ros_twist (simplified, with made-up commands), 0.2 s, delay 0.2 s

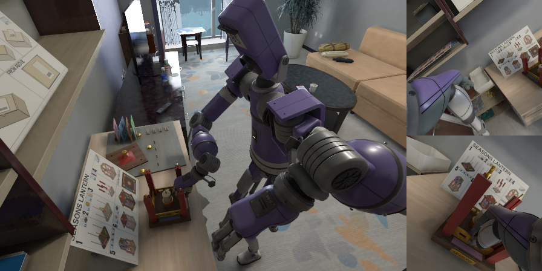R 405 97 63, 14 0 -99, 99 -5 14, 0, tips 15 40 125, 21 55 125, 4 56 126, -10 40 66. L 300 500 463, 0 0 -100, -100 0 0, 96, tips 15 12 123, 21 -106 124, 4 -106 125, -13 -107 122. Base. Camera 414 689 893, -15 -76 -63, -97 23 -4

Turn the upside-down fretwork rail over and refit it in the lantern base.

right_twist: {linear: {x: 0.000, y: 0.000, z: 0.015}, angular: {x: 0.00, y: 0.00, z: 0.00}}
right_gripper: {position: 0.000}
right_thumb: {thumb_x: 0.000, thumb_y: -0.005, thumb_z: 0.002}
right_index: {index_x: 0.000, index_y: 0.000, index_z: 0.000}
right_middle: {middle_x: 0.000, middle_y: 0.000, middle_z: 0.000}
right_ring: {ring_x: 0.000, ring_y: 0.000, ring_z: 0.000}
left_twist: {linear: {x: 0.000, y: 0.000, z: 0.000}, angular: {x: 0.00, y: 0.00, z: 0.00}}
left_gripper: {position: 0.096}
left_thumb: {thumb_x: 0.000, thumb_y: 0.000, thumb_z: 0.000}
left_index: {index_x: 0.000, index_y: 0.000, index_z: 0.000}
left_middle: {middle_x: 0.000, middle_y: 0.000, middle_z: 0.000}
left_ring: {ring_x: 0.000, ring_y: 0.000, ring_z: 0.000}
cmd_vel: {linear: {x: 0.000, y: 0.000}, angular: {z: 0.00}}
